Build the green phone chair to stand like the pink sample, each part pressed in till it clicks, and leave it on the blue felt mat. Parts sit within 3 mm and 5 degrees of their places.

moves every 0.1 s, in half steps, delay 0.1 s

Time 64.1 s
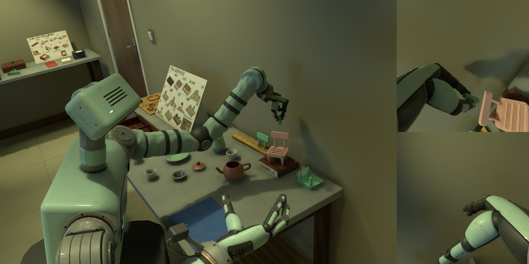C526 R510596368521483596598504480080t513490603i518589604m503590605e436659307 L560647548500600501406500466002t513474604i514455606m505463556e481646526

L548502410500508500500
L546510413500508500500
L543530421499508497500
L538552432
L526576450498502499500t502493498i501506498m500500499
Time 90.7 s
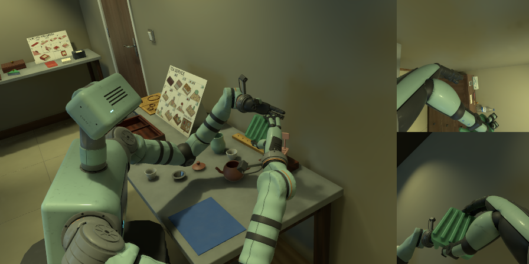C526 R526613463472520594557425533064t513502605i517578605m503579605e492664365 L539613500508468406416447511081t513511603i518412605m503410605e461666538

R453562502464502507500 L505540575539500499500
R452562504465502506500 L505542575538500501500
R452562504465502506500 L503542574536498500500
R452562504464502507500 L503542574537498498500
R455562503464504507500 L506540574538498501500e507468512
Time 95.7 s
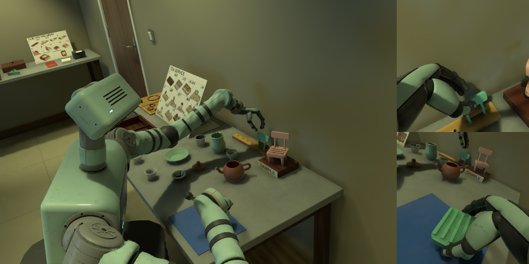C526 R487685466467588534571500570064t513502605i517578605m503579605e494658361 L541671582528587460415503448016t514474603i518447604m503444605e445655556

R499508497501500498500
R499504497t499523498
hold
hold
R498502499
hold
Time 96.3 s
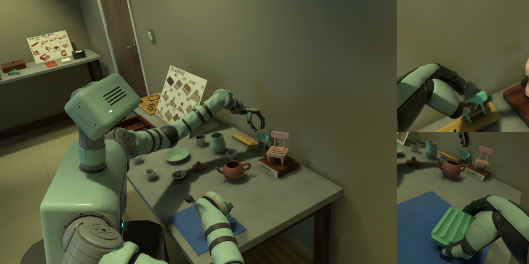C526 R487687466467588534571499570064t514501604i518578605m503579605e493659361 L541671582528587460415503448025t512480604i518442605m503442605e445655556

L504500498502498501500
L512506501504498501500
L515516503
L513524502502500501500
L506518502501500503500
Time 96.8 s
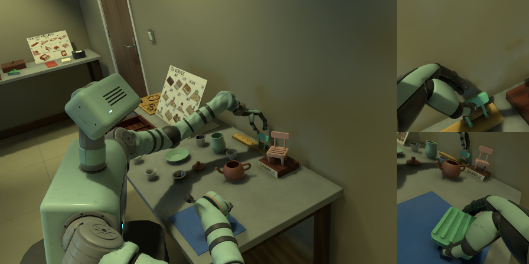C526 R487687466467588534571499570064t513501604i518578605m503579605e494659361 L543675583527588462415503447026t512480604i518442605m503442605e448655555

L502504501
hold
L498496496
hold
Lt500499500i500501500m500501500
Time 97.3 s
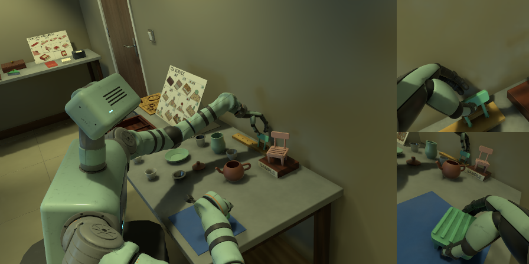C526 R487687466467588534571499570064t513501604i518578605m503579605e493659361 L544677583526589462415502447026t512480604i518442605m503442605e449655554

L498506499499500502500t500495500i500505500m500505500
L500520500497500505500
L501522498493500510500t500495500i500505500m500505500
L499516497491500513500t500496500i500505500m500505500
L498508499491500513500t500496500i500505500m500505500
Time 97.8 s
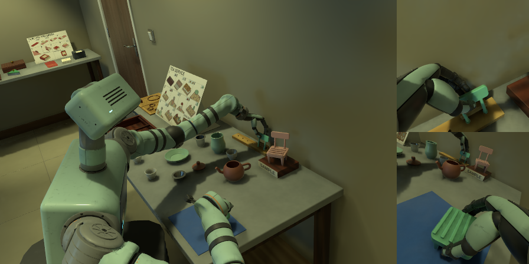C526 R487687466467588534571499570064t513501604i518578605m503579605e493659361 L544681584521588458415496447015t513475604i518447605m503447605e452654553

L498502499492500512500t500496500i500505500m500505500
L499498497497500508500t500496500i500505500m500505500
Lt500496500i500505500m500505500
Lt500496500i500506500m500505500
L497496498500500500500t500497499i500503499m500501499
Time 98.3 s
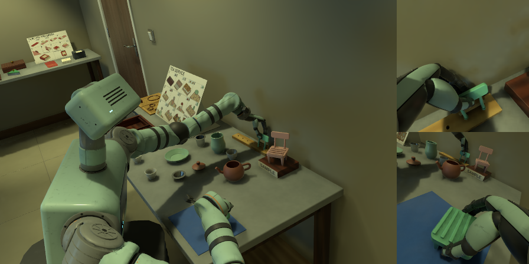C526 R487687466467588534571499570064t513501604i518578605m503579605e494659361 L544682583515588454416487448005t513471605i518453606m503454606e457650552

Rt497523499i500485500m501493499 L497496498t502484494i499510495m500504497
Lt503473487i498517490m501508495
Rt497521499i500486500 Lt504468482i498520487m501510494
Rt499509500i499494500m500497500 L498488496t504469483i498520488
R497500498t501500500i499501500m499500500 L498478496i498521489m500511495
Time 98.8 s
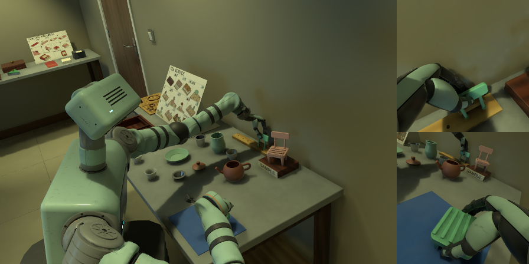C526 R488687466467588534571499570065t513501604i518578605m504578605e494659361 L544682584515588454416487448001t513468604i518455605m504454605e457650552

R497496498t500499500i499501500m499501500 L492464494
R498492499t500498500i500502500m500502500 L487450491m500512494
R497478498t500498500i500502500m500502500 L472442477
R497462498t500497500i500504500m500504500 L454440457
R499448497t500492500i500507500m500508501 L448448437498512499500i499523488
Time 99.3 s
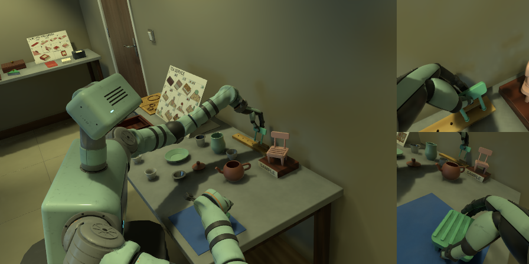C526 R487684466467588534571499570071t514498604i518581605m503581605e494658361 L540671580515588455416487447000t513468604i517454606m501455605e452650555

R499436497t499494500i500505500m500505500 L457460421498526499500
R508446481i500502500 L464468409497532501500
R522464459 L467470401497532501500
R535472439 L467472399498530499500
R544470426 L465476397498530499500
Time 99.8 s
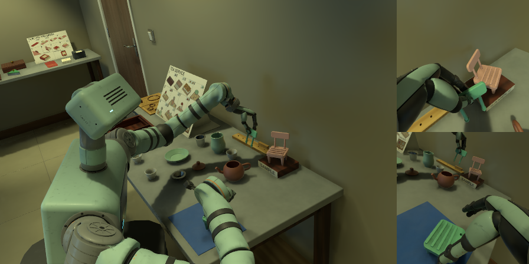C526 R491672461467588534571499570080t513491604i518587605m503587605e497648358 L529662557505588453406488468000t513468604i517454606m501455605e441654559

R546468420 L467482399497532501500e497508498
R546468420 L468488400497536501500e507512493
R549468420 L470494401498536499500t503471484e508512491
R549468420 L468496400498534499500e508512491
R546468423 L466496396496534499500e514512490
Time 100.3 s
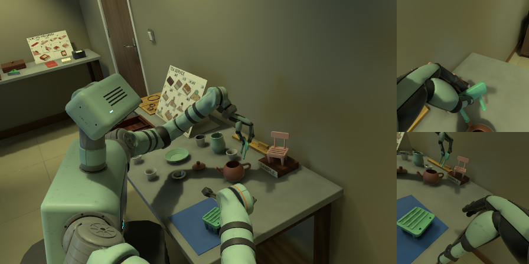C526 R505664439467588534571499570080t513491604i518587605m503587605e491639336 L521659529492588453401490498000t513468604i517454606m501455605e438656559

R544470426 L467496394496534499500e521512487
R539474434 L468496397498534499500e525510483
R530478448 L466496396498534499500e530510479
R520484463 L468500397498534499500e535512476
R513490477 L468502400498536499500e540514472
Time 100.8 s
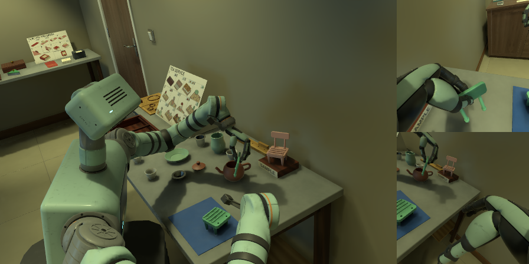C526 R516657421467588534571499570080t513491604i518587605m503587605e483632324 L511659501478588458405491529000t513468604i517454606m501455605e443658556

R505494489 L470506401498534499500t502471484i499523487e542518466
R501496496 L468510400498530499500e543522461
L467514399498528499500e542524456
L467520399498530499500e542528448
L470518408498528499500e537526448
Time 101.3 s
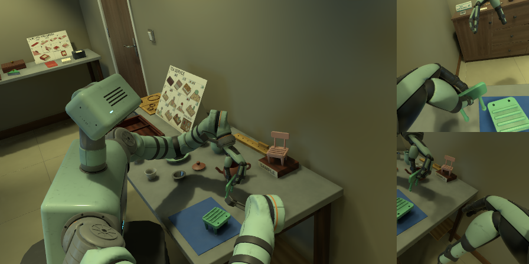C526 R517656419467588534571499570080t513491604i518587605m503587605e482631323 L503663473468588466417491556000t512468604i517454605m501455605e454663547

L474516423498522499500e531522453
L481512442497518501500e523518462
L486506460498512499500e514514471
L491502477498508499500
hold
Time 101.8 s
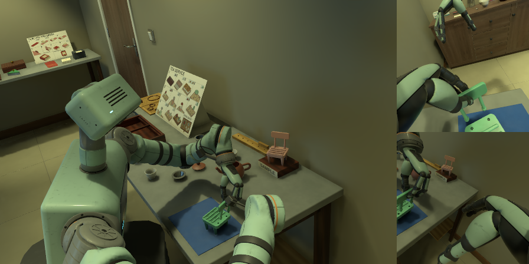C526 R517656419467588534571499570080t513491604i518587605m503587605e482631323 L498667457463588471428492569000t512468604i517455605m501455605e461668536

hold
Lt501471484m503512493
hold
Lm502511494
Li498521489m498510495
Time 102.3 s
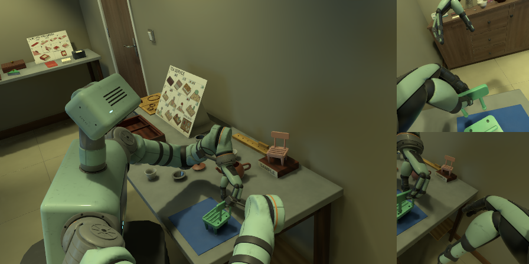C526 R517656419467588534571499570080t513491604i518587605m503587605e482631323 L498667456462588471429492570000t510468604i518457605m507454605e462668535

R498498503 L498498503t506470485i498518490
Lt509471485m498514492
Lt512472486i498514492m498516491
hold
Lt514472486m498517491
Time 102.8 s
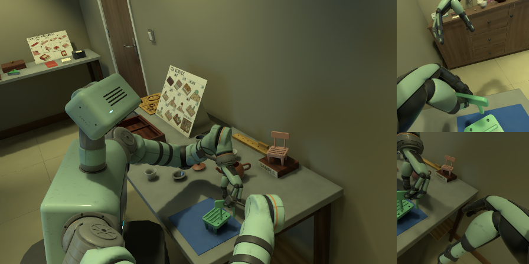C526 R517657419467588534571499570080t513491604i518587605m503587605e482631323 L498667457462588471429493570000t504467602i518461603m508452606e461668535

L497496501500498500500
L497496501502494501500t516472486i498512493m496517491
L497498501503490499500
L496500502506486499500t517471485m499518490
L493500503507480500500t516470484i498516491
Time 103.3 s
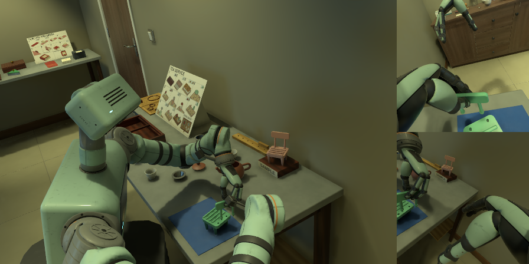C526 R517657419467588534571499570080t513491604i518587605m503587605e482631323 L497667457464588470425491566000t507468603i518458604m502453606e461668536

L493498503509474501500i498518489m502514491
L495498504509470501500i498520489m502512493
L494500506511468502500e506484509
L492500504511468502500
L493498503512470501500
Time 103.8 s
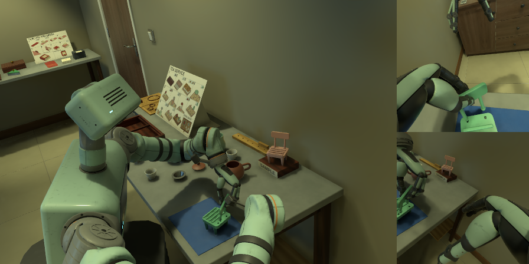C526 R517657419467588534571499570080t513491604i518587605m503587605e482631323 L496668458470591470411485542001t514469604i517455605m507456605e462664539

L493498503512470501500
L493500503509468501500
L493500503509470501500
L493498503509476501500e518474498
L496498502506480502500
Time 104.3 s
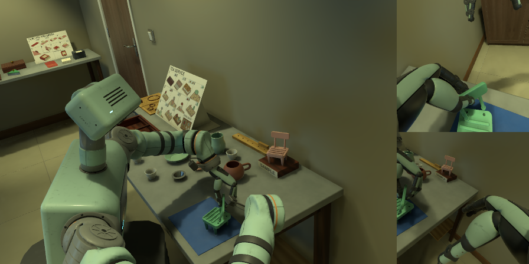C526 R517656419467588534571499570080t513491604i518587605m503587605e482631323 L495669459478593471403482513001t514469604i517455605m507456604e466655541

L496498502504486501500
L496496502504490501500
hold
hold
L497498501500504500500m497512493
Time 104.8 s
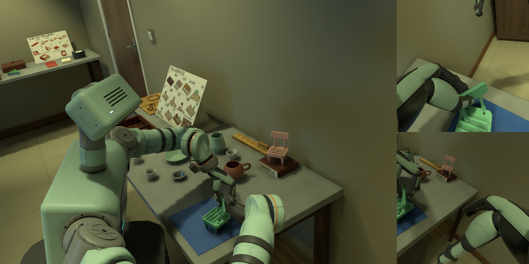C526 R517656419467588534571499570080t513491604i518587605m503587605e482631323 L495669459481594472402480502001t514469604i517455605m507456604e469650541

L500498500497508501500t507472486i499518491m497511494
L503496499494514501500t506474487i499517491m497510494
L503496499493520500500t506475488i499516492m499507496
L504496501491524499500t504477489m500503498e479540498
L506496502489528498500t503478491i499516493m502499501
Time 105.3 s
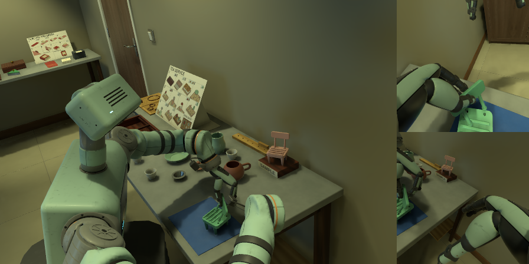C526 R517657419467588534571499570080t513491604i518587605m503587605e482631323 L496669459477593471403480516000t517469604i518454605m503459603e467654541

L506496502489530498500t501478491m500501500
L507496500491530499500t501479491i497515493m500503499
L507496500490530501500i495514493m500506497
L507496500488530499500i494513494
L507496500488530499500t503479491i495512494e494526484
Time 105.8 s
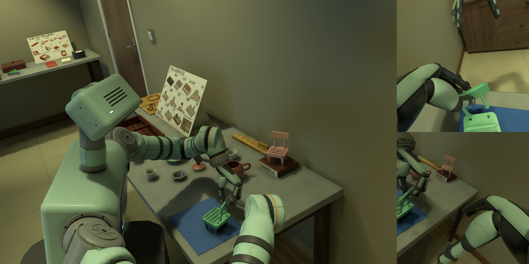C526 R517657419467588534571499570080t513491604i518587605m503587605e482631323 L498668459468590470412484545001t515469604i518455605m503455605e462662540

L506496499491530499500i501515493m501504497
L506496499491530499500m501503498
L507496500490528501500t501480492i498515494
L506496502491524499500
L504496501494522498500
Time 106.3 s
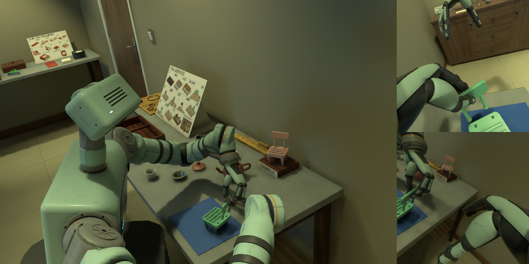C526 R517657419467588534571499570080t513491604i518587605m503587605e482631323 L500668459460587472428490569001t516469604i518454606m504456605e462666537

L503496499496516499500
L500496500496510499500
Lt500481492i501516493m500505498
hold
hold
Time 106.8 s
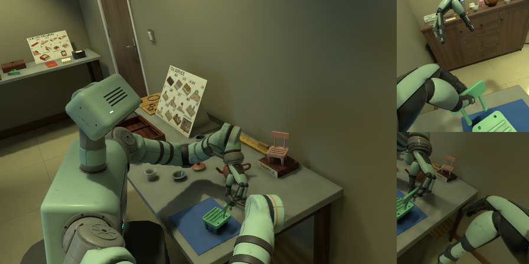C526 R517657419467588534571499570080t513491604i518587605m503587605e482631323 L501668459458586473436493577000t515468604i514454606m503456604e463667535

Lt500481492i503517492m500503498e503492502
Le506468523
L498498499500502500500e506446538
Lt499481492i501516493e505438539
Le504440534
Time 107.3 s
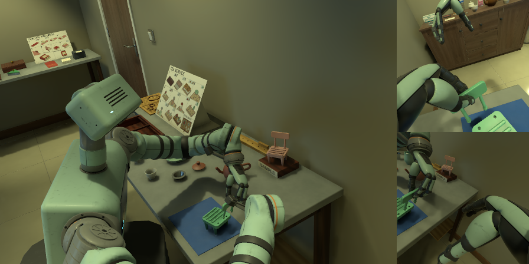C526 R517656419467588534571499570080t513491604i518587605m503587605e482631323 L501668459457586473437492577001t514469604i516454606m503455605e464660540

L498496503500498500500
Lt500481492i503517492
hold
hold
L491498499497504498500t500481492i501515493
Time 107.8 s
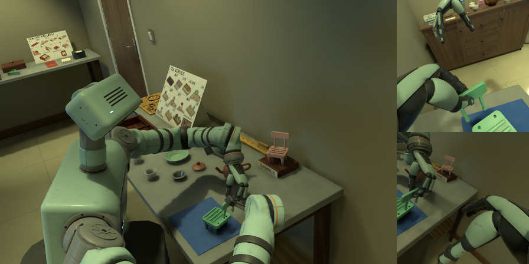C526 R517657419467588534571499570080t513491604i518587605m503587605e482631323 L501668459458586473436492576001t513469604i516455605m503455605e464652545

L484500502493508493500
L479502503489510491500
L475502505489512491500
L478502504491510492500
L486502503492508494500
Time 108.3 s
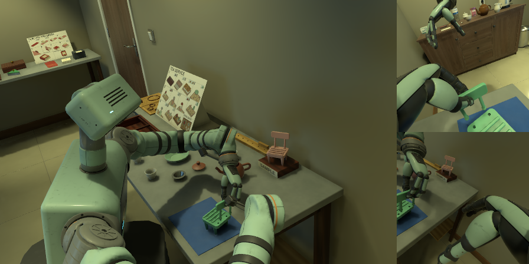C526 R517656419467588534571499570080t513491604i518587605m503587605e482631323 L497668460461587470442503582001t512469604i515455605m503455605e460657546

L492506502495506497500
L494510501
hold
hold
hold
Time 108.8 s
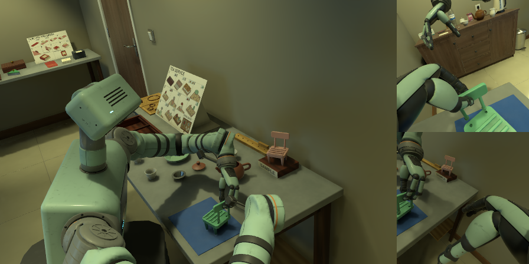C526 R517657419467588534571499570080t513491604i518587605m503587605e482631323 L495671460462587468445506583001t512469604i515455605m503455605e457660547

L496494499508490503500
L496492499516480506500t500481491m501505498
R497496501 L496492499517476507500
L497496501514478507500
L497498501509486504500
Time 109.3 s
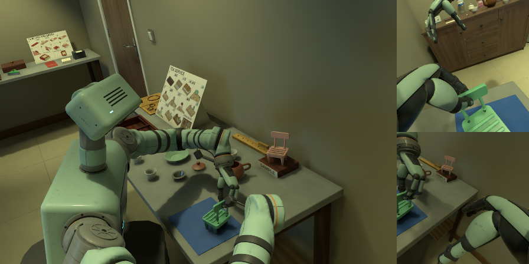C526 R517656419467588534571499570080t513491604i518587605m503587605e482631323 L495670460463589472434495575002t511469604i515455605m503454605e458655548

hold
hold
L497500501506488499500
L497502498509478497500
L497498498507484497500
